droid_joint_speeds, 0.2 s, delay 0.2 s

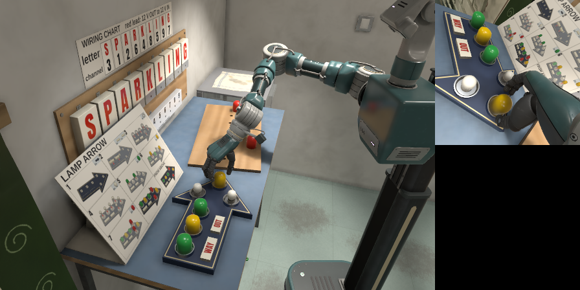R joints 95 37 -109 108 55 -50 60, 551 -19 73, 1 0 -100, 89 45 1, 51, tips 15 13 124, 24 79 126, 6 80 126, -10 40 63, -21 40 56. Torso joints 703. Base. Camera 600 836 758, -4 -83 -55, -100 2 3

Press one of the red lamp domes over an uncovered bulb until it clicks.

[0.11, 0.62, -0.03, 0.45, 0.11, 0.01, -0.30, 0.44, 0.000, 0.000, 0.000, 0.000, 0.000, 0.000, 0.000, 0.000, 0.000, 0.000, 0.000, 0.000, -0.002, 0.000, 0.005, 0.001, 0.000, 0.000, 0.00]
